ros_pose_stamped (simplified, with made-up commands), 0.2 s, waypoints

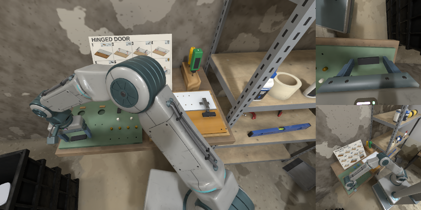R 236 552 14, 0 0 -100, -35 94 0, 86. Base. Camera -1 162 587, 63 10 -77, 16 -99 0
pose: {position: {x: 0.2356, y: 0.5520, z: 0.0135}, orientation: {x: 0.177, y: -0.984, z: 0.001, w: 0.001}}
gripper: {position: 0.0863}
base: {forward: 0.0000, left: 0.0000, turn_left: 0.000}

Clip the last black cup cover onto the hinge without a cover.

pose: {position: {x: 0.2357, y: 0.5523, z: 0.0133}, orientation: {x: 0.177, y: -0.984, z: 0.001, w: 0.001}}
gripper: {position: 0.0463}
